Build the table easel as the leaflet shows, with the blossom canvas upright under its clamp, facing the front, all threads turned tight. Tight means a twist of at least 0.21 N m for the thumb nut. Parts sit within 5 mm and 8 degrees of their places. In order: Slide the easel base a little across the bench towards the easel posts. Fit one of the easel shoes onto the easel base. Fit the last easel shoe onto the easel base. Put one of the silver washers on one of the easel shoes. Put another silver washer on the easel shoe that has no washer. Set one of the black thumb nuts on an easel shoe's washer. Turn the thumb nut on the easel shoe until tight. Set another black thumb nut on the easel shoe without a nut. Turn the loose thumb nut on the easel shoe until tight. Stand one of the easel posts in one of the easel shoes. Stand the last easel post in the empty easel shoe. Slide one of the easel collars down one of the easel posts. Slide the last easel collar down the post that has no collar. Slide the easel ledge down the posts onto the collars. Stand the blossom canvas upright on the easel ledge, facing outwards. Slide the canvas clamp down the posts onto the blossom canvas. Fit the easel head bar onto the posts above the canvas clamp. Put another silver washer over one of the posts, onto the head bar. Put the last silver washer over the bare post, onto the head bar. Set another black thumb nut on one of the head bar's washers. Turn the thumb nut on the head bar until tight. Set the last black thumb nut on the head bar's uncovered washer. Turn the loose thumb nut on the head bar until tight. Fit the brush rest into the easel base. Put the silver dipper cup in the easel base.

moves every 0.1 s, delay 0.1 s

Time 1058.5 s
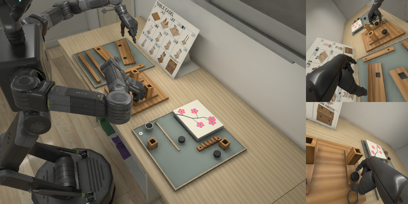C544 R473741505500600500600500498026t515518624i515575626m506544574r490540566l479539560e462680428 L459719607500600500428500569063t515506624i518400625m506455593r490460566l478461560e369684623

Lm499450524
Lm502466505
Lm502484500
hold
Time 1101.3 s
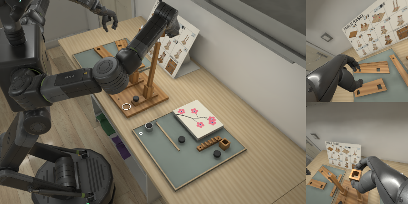C544 R502659524452574547583520553028t515526624i524569625m506569625r490543556l478542551e459645430 L435699600500600500431500428032t515477624i524430625m506430625r490460566l479461559e351654625

R499499498
R499501497
R498504497
R498505497
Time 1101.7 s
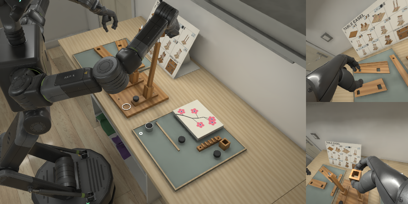C544 R502659524451574547582521553028t515526624i524569625m506569625r490543556l478542551e459645430 L435699601500600500431500428032t515477624i524430625m506430625r490460566l479461559e351654625

R498505497
R498505496499500500500
R498505497
R498505497
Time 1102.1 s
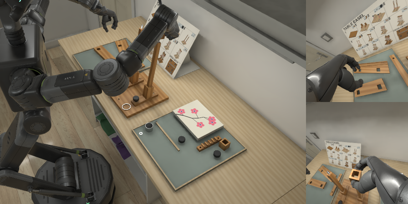C544 R502662524451574547582521553028t515526624i524569625m506569625r490543556l478542551e459646428 L435699600500600500431500428032t515477624i524430625m506430625r490460566l479461559e351654625

R498505497500501500500
R498505497
R498505497
R498505497500500501500
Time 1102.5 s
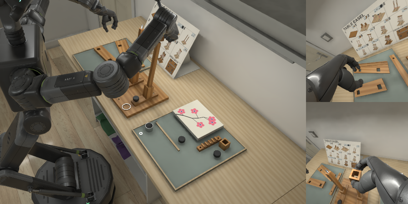C544 R501664523452574546583522552028t515526624i524569625m506569625r490543556l478542551e459647427 L435699600500600500431500428032t515477624i524430625m506430625r490460566l479461559e351654625

R498506497
R498506497
R498505498
R498504498
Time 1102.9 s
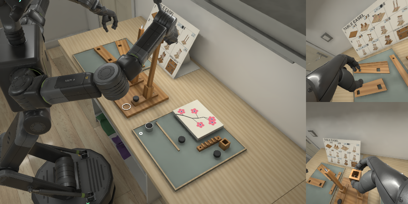C544 R501667523451574546583522552028t515526624i524569625m506569625r490543556l478542551e460648426 L435699600500600500431500428032t515477624i524430625m506430625r490460566l479461559e351654625

R498504498
R498505497
R498504497
hold
